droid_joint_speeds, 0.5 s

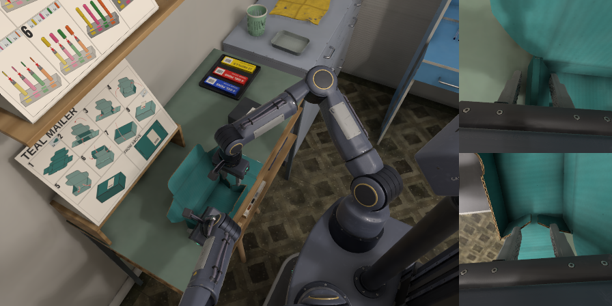R joints 21 56 63 95 -66 81 -28, 477 -93 921, 1 0 -100, 100 -2 1, 43. L joints 28 52 55 120 -115 54 98, 507 94 890, 60 -12 -79, -2 -99 13, 42. Torso joints 498. Base. Camera 167 392 1928, 30 -47 -83, -87 -49 -4

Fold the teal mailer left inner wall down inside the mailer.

[0.00, 0.00, 0.00, 0.00, 0.00, 0.00, 0.00, 0.61, -0.09, 0.01, -0.09, -0.04, 0.06, 0.12, -0.10, 1.00, 0.000, 0.000, 0.000, 0.000]
